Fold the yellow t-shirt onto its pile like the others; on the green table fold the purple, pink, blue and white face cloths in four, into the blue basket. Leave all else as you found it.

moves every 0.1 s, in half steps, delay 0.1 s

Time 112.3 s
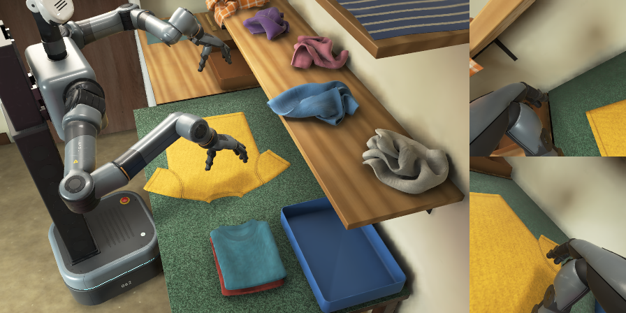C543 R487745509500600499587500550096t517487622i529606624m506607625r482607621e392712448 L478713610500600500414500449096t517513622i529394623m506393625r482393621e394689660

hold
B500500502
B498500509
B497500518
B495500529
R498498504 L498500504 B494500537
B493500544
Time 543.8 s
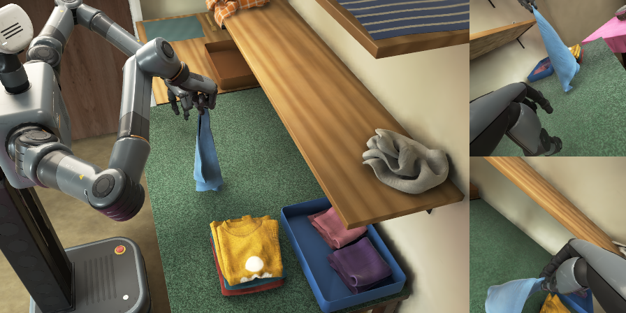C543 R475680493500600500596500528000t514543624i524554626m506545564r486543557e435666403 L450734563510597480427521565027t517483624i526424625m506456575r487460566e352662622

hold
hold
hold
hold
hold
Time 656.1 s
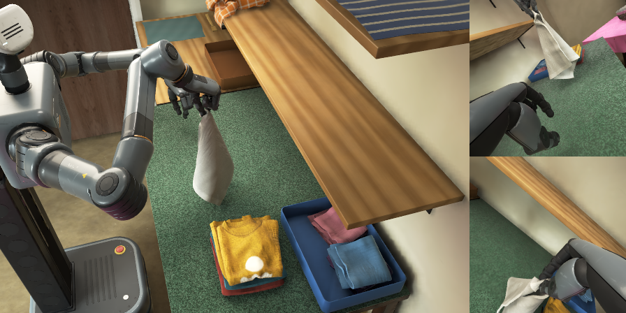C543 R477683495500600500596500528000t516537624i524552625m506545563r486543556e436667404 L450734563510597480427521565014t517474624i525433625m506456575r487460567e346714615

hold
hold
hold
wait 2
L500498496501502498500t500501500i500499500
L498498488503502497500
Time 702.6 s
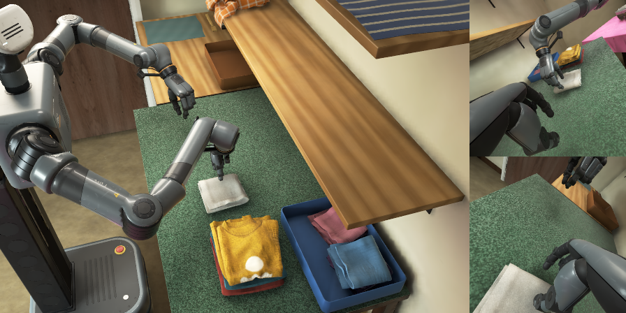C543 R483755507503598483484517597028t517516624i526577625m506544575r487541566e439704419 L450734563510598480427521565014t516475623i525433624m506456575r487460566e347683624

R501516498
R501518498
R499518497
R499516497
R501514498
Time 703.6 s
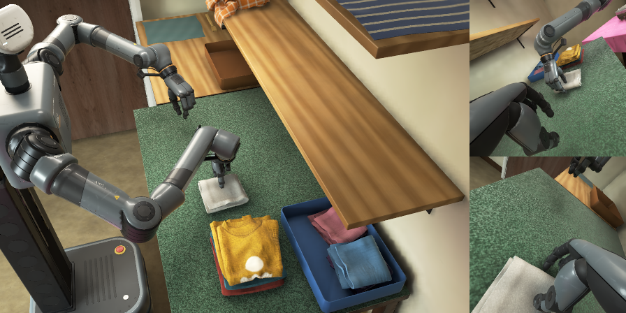C543 R483763506503598483484517597028t517516624i526577625m506544575r487541566e438707419 L450734563510598480427521565014t516475623i525433624m506456575r487460566e347683624

hold
hold
R500502500
R500504500
hold
hold
Rt500499500
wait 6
R500500496t500501500i500499500
R501500492t500505500i499496500
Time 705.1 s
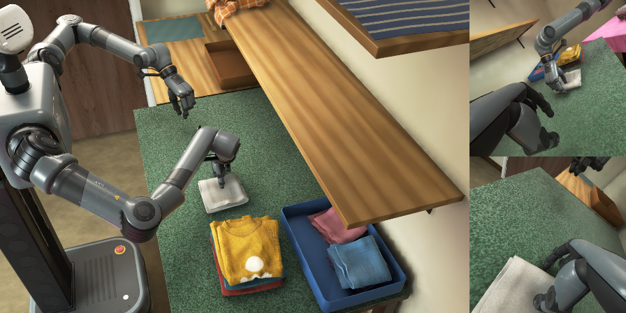C543 R483763506503598483484518597028t517516624i526577625m506544575r487541566e438707419 L450734563510598480427521565014t516475623i525433624m506456575r487460566e347683624

R502502490
R502502490t500504500i500496500
R501500492t500504500i500496500
R501500492t500503500i500496500
R502500490t500503500i500496500
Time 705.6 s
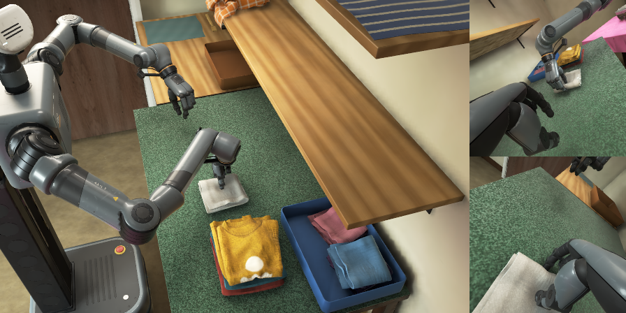C543 R484763504503598483484518597019t517522623i526572625m506544575r487541566e438707418 L450734563510598480427521565014t516475623i525433624m506456575r487460566e347683624

R502500490t500503500i500496500
R500502494t500503500i500496500
Rt500502500i500496500
Rt500502500i500495500
Rt500502500i500495500
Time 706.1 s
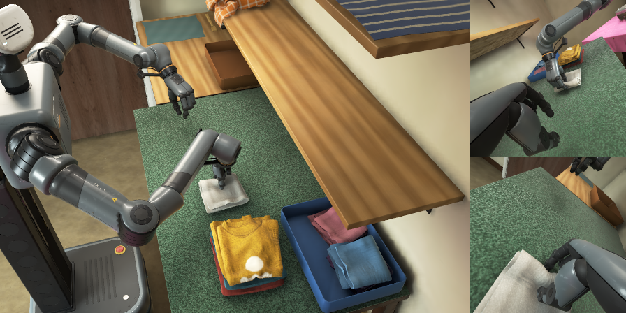C543 R484763502503598483484518597011t517528623i525566625m506544575r487541566e437706416 L450734563510598480427521565014t516475623i525433624m506456575r487460566e347683624

Rt500503500i499495500
Rt500503500i499495500
Rt500504500i499494500
Rt500505500i499493499
Ri499492499
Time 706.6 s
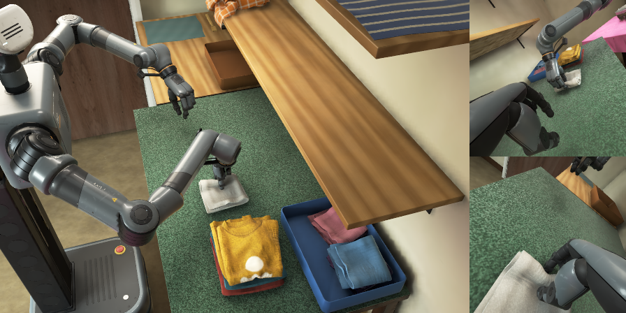C543 R484763502503598483484518597007t516529624i525561626m506544575r487541566e437706416 L450734563510598480427521565014t516475623i525433624m506456575r487460566e347683624

Rt500506500
Rt501508498i499491497
Rt502516496i499484494m500500497r500500497
Rt502521493i498479491
R501502498m500500497r500500497
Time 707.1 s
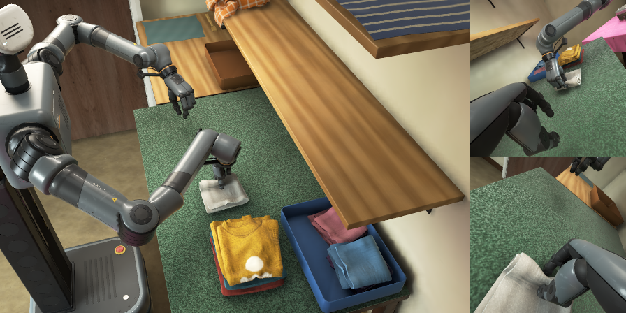C543 R484763502503598483484518597002t516531624i524556625m506544574r487541566e437706417 L450734563510598480427521565014t516475623i525433624m506456575r487460566e347683624

Rm500500497r500500497
Rm500500497r500500497
R502494496502502501500m500500497r500500497
R502478494504504502500t502518494m500500497r500500497
R502466494506504500500m500500497
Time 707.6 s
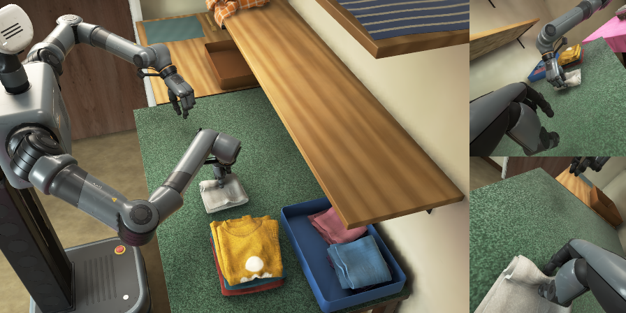C543 R484762502503599483484517597000t516533623i524554625m506544569r487541561e437706416 L450734563510597480427521565014t516475623i525433624m506456575r487460566e347683624

R502458494508506501500m500500497r500501498
R500458494508506501500m500500497r500501498
R500458496508504501500m500501498
R502460494508504501500m500501498r500501499
R502460494508506501500
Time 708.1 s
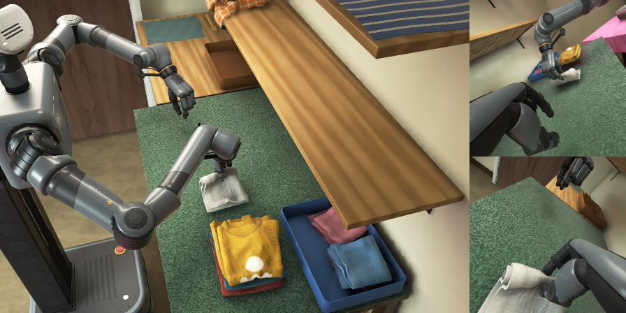C543 R484752500501600490489510599000t515533623i524554625m506544564r487542557e436703411 L450734563510598480427521565014t516475623i525433624m506456575r487460566e347683624

R502460494506506500500r500501499
R502460496506504500500e499482487
R502458496508504501500
R502458494508506501500
R502464494508508501500
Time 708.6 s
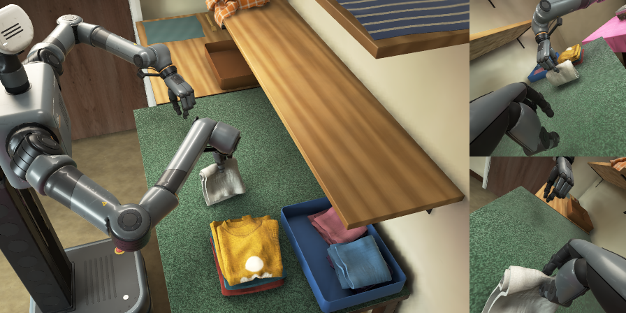C543 R485740499501600497494503600000t515534623i524554625m506545563r486543556e435700407 L450734563510598480427521565014t516475623i525433624m506456575r487460566e347683624

R505470493508512501500
R507472494509516499500
R507474494509518499500
R506474496509518499500
R506474496509518499500
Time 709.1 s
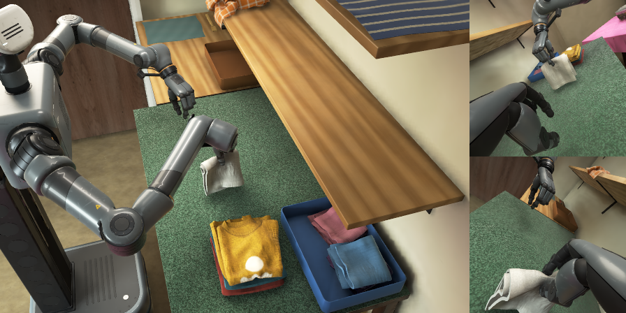C543 R487732498501600506507494600000t515534623i524554625m506545563r486543556e432698403 L450734563510598480427521565014t516475623i525433624m506456575r487460566e347683624

R507474494510518497500
R507476494510518497500
R507474494509518499500
R504474495509518499500
R506474496510518497500
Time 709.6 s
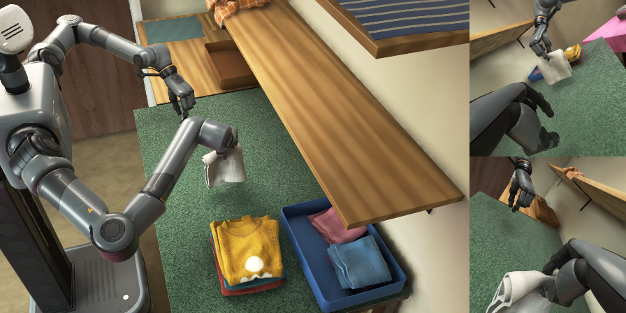C543 R489724497504599514524486596000t514535623i524554625m506545563r486543556e429696398 L450734563510598480427521565014t516475623i525433624m506456575r487460566e347683624

R506474496510518497500
R507480494509520499500
R510486491508524497500
R510490491508526497500
R510492491510528497500
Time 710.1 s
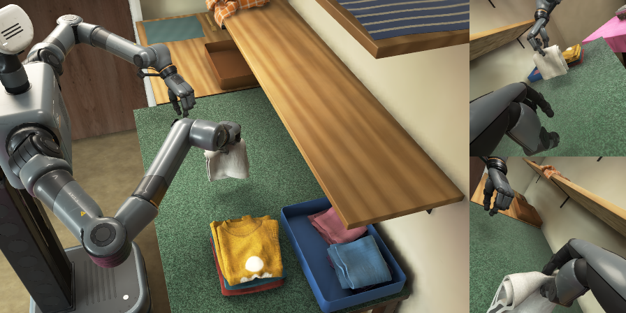C543 R491718496510597521542477588000t513535623i524554625m506545563r486543556e425695394 L450734563510598480427521565014t516475623i525433624m506456575r487460566e347683624

R510492491510528497500
R510492491510526496500
R510492491510526496500
R510492491510528497500
R512490492510528497500
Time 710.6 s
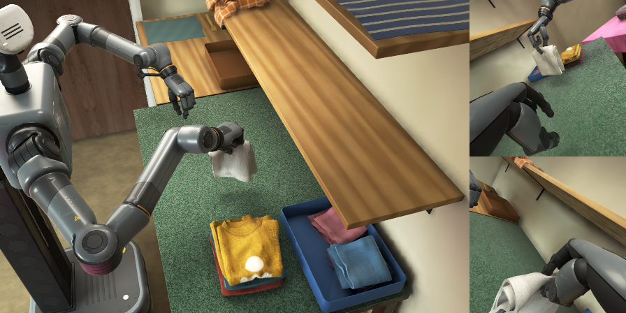C543 R494716493519595526562468572000t513535623i524554625m506545563r486543556e421697390 L450734563510598480427521565014t516475623i525433624m506456575r487460566e347683624

R510492491509528495500
R510492491509528495500
R512492492510528497500
R511494494510526497500
R511498494505526498500
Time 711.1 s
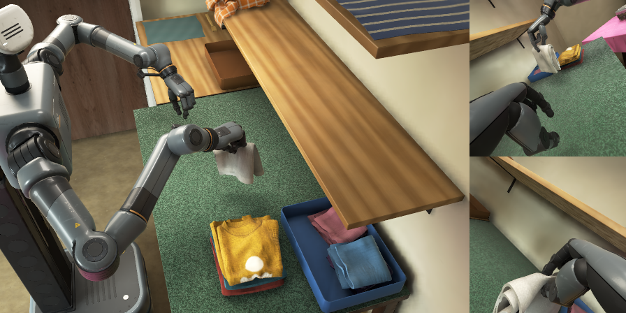C543 R497714491529592528577460550000t512536622i524554625m506545563r486543556e419704392 L450734563510598480427521565014t516475623i525433624m506456575r487460566e347683624

R511500494503526499500
R513500495503526499500
R513502495504526500500
R513502495504526500500
R513502495503526499500
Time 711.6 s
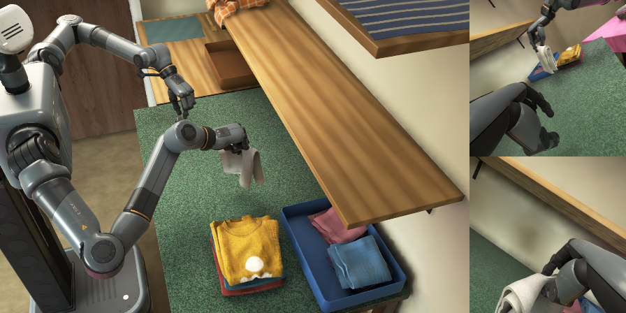C543 R501713489536590524586458527000t511536622i524553625m506545563r486543556e420711397 L450734563510598480427521565014t516475623i525433624m506456575r487460566e347683624

R513500495503526499500
R510500496503524499500
R511502494503526499500
R513502495504526500500e514508523
R512500496505526498500e514506523
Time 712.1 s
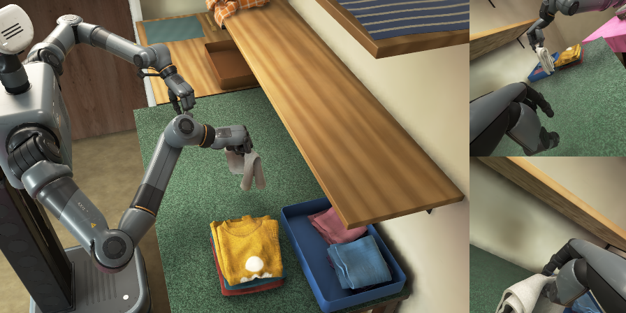C543 R505714487542589517590457504000t511536622i524553625m506545563r486543556e423716403 L450734563510598480427521565014t516475623i525433624m506456575r487460566e347683624

R510500496503520499500
hold
hold
hold
hold
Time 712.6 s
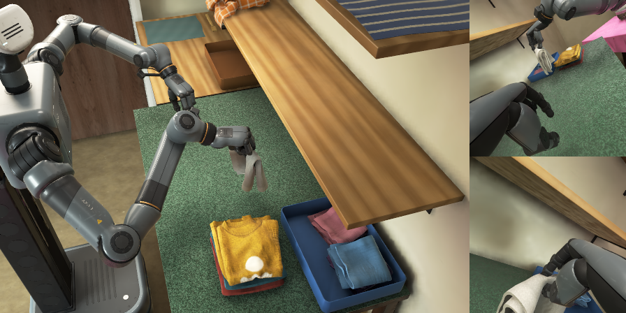C543 R507714486545588513589456490000t511536622i524553625m506545563r486543556e425717407 L450734563510598480427521565014t516475623i525433624m506456575r487460566e347683624

hold
hold
hold
hold
hold
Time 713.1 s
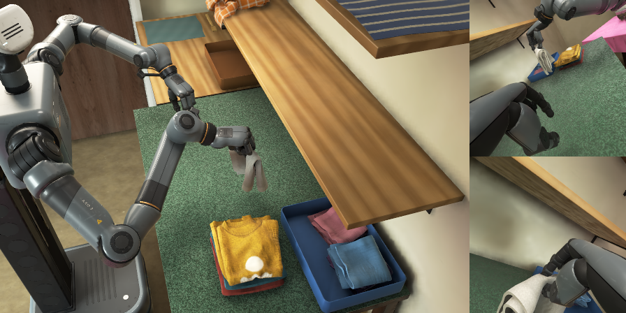C543 R507714486545588513589456491000t511536622i524553625m506545563r486543556e425717407 L450734563510598480427521565014t516475623i525433624m506456575r487460566e347683624

hold
hold
B502500500
B512500500
B527500500
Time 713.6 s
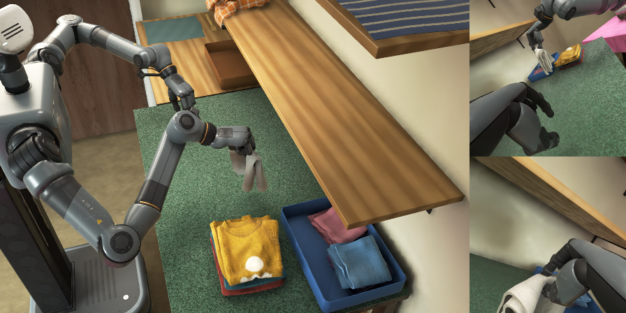C543 R507714486545588513589456491000t511536622i524553625m506545563r486543556e426717407 L450734563510598480427521565014t516475623i525433624m506456575r487460566e348683624

B541500500
B548500499
B547500499
B538500499
B524500500
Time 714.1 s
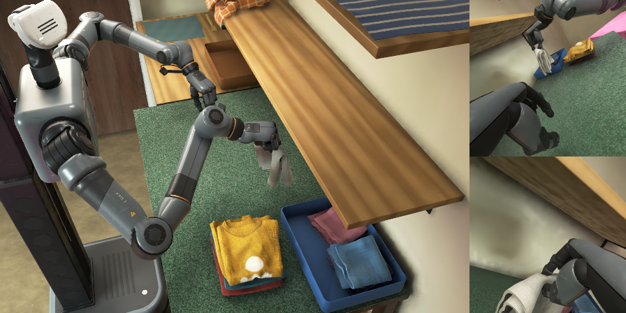C543 R528715492544589513590457491000t511536622i524553625m506545563r486543556e446717413 L471735569509598480427520565014t516475623i525433624m506456575r487460566e368683629

hold
hold
hold
hold
hold
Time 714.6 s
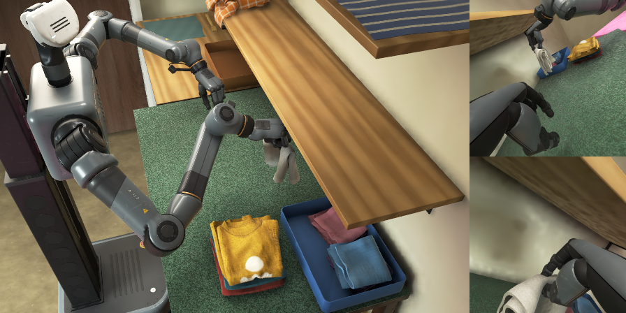C543 R532714494545588513589456491000t511536622i524553625m506545563r486543556e452717415 L476734570510597480427521565014t516475623i525433624m506456575r487460566e374683631

hold
hold
hold
hold
hold
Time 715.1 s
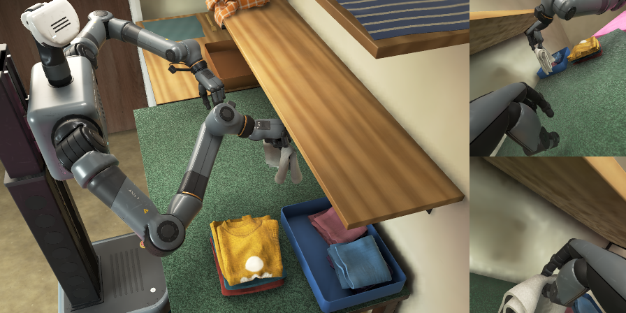C543 R533714494545588513589456491000t511536622i524553625m506545563r486543556e452717415 L476734570510598480427521565014t516475623i525433624m506456575r487460566e374683631

hold
hold
hold
hold
hold
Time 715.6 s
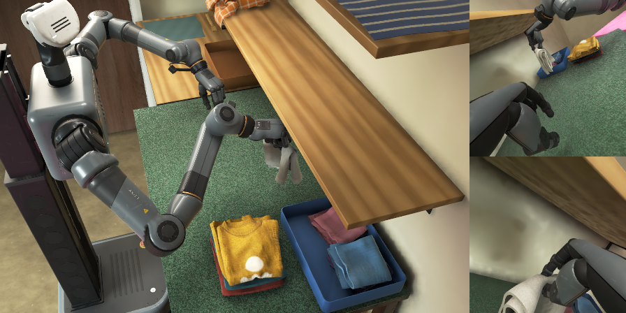C543 R533714494545588513589456491000t511536622i524553625m506545563r486543556e452717415 L476734570510598480427521565014t516475623i525433624m506456575r487460566e374683631

hold
hold
hold
hold
hold
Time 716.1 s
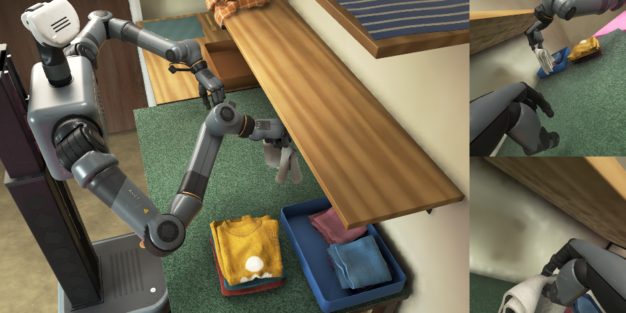C543 R533714494545588513589456491000t511536622i524553625m506545563r486543556e452717415 L476734570510598480427521565014t516475623i525433624m506456575r487460566e374683631

hold
hold
hold
hold
hold
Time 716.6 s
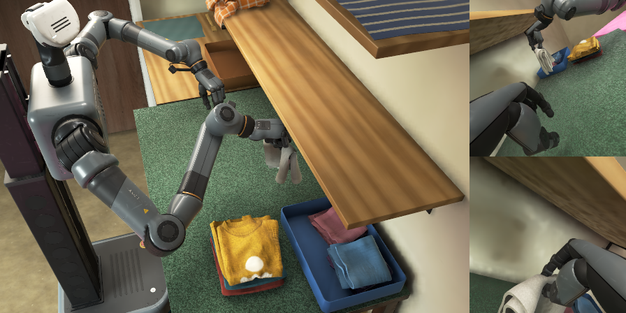C543 R533714494545588513589456491000t511536622i524553625m506545563r486543556e452717415 L476734570510598480427521565014t516475623i525433624m506456575r487460566e374683631

hold
hold
hold
hold
hold
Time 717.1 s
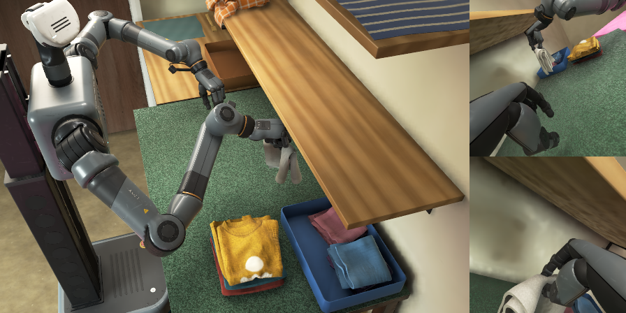C543 R533714494545588513589456491000t511536622i524553625m506545563r486543556e452717415 L476734570510598480427521565014t516475623i525433624m506456575r487460566e374683631

hold
hold
hold
hold
hold
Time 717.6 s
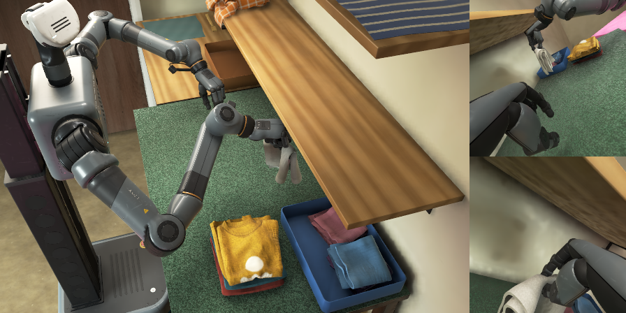C543 R533714494545588513589456491000t511536622i524553625m506545563r486543556e452717415 L476734570510598480427521565014t516475623i525433624m506456575r487460566e374683631

hold
R509500482
R521500463501500498500
R526500457502500496500
R524500458
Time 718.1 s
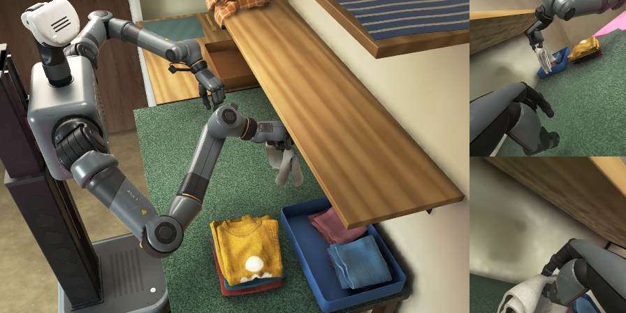C543 R535714490545588513589456490000t511536622i524553625m506545563r486543556e450716412 L476734571510597480427521565014t516475623i525433624m506456575r487460566e374683631

R520500456
R516498455e483486472
R515500452e482484471
R514502450e479488472
R514500450501502498500e478490474
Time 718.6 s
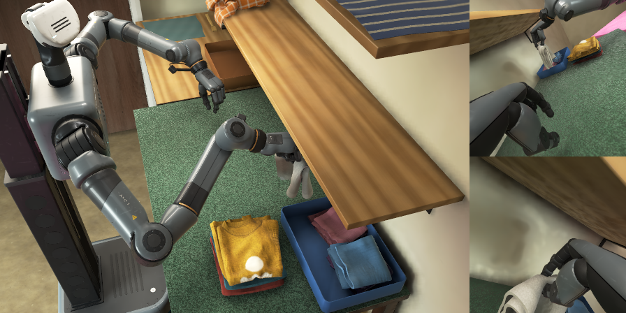C543 R541714477546588514589455490000t511536622i524553625m506545563r486543556e445713405 L476734570510597480427521565014t516475623i525433624m506456575r487460566e374683631

R515500452
R514500454
R515500452
R514500450
R513500451
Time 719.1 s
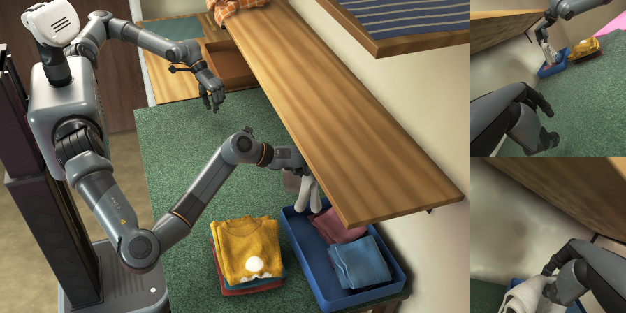C543 R545714464547587514588454490000t511536622i524553625m506545563r486543556e440711398 L476734570510597480427521565014t516475623i525433624m506456575r487460566e374683631

R515500452
R514502456499500502500
R509508467498500506500e493482486
R506514481497500507500e501482492
R505516489496500509500
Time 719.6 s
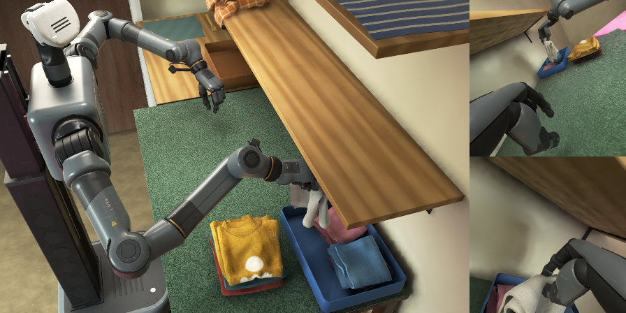C543 R548715452545588513589456490000t511536622i524553625m506545563r486543556e436707394 L476734570510598480427521565014t516475623i525433624m506456575r487460566e374683631

R506516490496500509500
R505516489498500510500
R503516488498500510500
R503510493
hold
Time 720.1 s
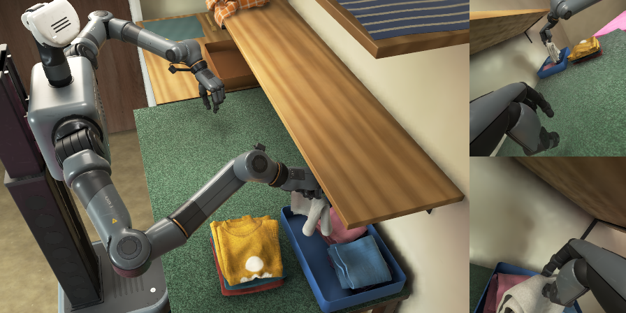C543 R549720448537592511593464492000t511536622i524553625m506545563r486543556e437704393 L476734570510598480427521565014t516475623i525433624m506456575r487460566e374683631

hold
hold
hold
hold
hold
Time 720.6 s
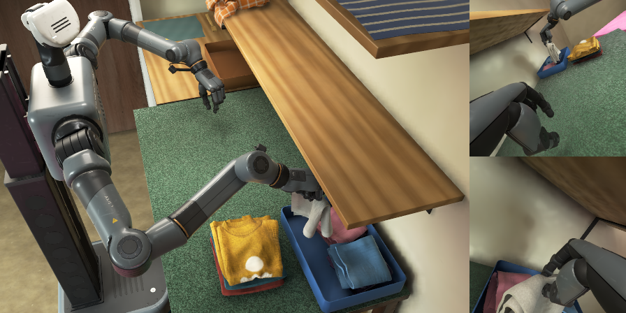C543 R550721448536593511593464492000t511536622i524553625m506545563r486543556e437704394 L476734570510598480427521565014t516475623i525433624m506456575r487460566e374683631

hold
hold
hold
hold
hold
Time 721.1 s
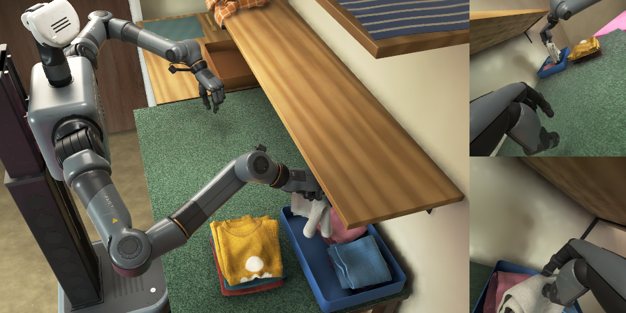C543 R550721448536593511593464492000t511536622i524553625m506545563r486543556e437704394 L476734570510598480427521565014t516475623i525433624m506456575r487460566e374683631

hold
hold
hold
hold
hold
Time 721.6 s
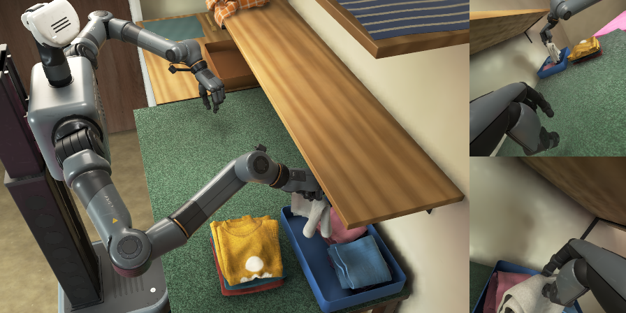C543 R550721448536593511593464492000t511536622i524553625m506545563r486543556e437704394 L476734570510598480427521565014t516475623i525433624m506456575r487460566e374683631

hold
hold
R504512502498500504500
R507524503497500507500
R509528504497500507500
